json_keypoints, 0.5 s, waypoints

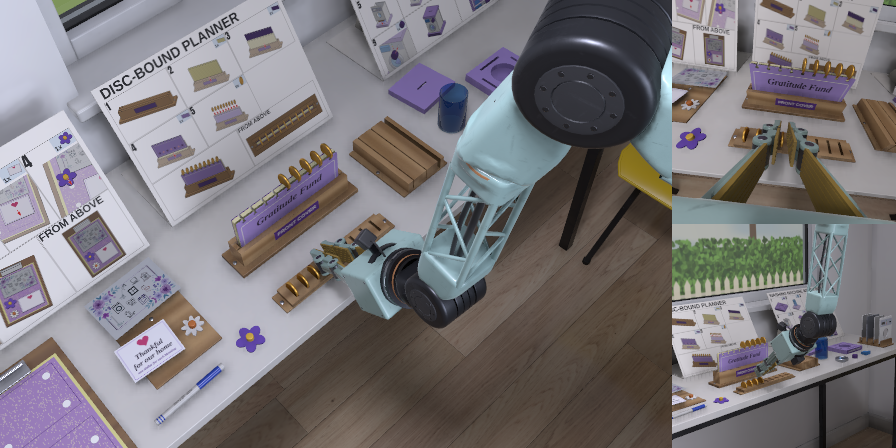R 979 234 65, 80 -2 -60, -3 -100 0, 13. Camera 374 698 1186, 46 -37 -80, -69 -72 -6
{"arm": {"points": [882.9, 236.5, 136.6, 979.4, 250.1, 64.6, 978.4, 217.1, 64.7]}}

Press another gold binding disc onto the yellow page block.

{"arm": {"points": [889.8, 236.3, 115.0, 986.4, 250.0, 43.2, 985.5, 217.0, 43.3]}}
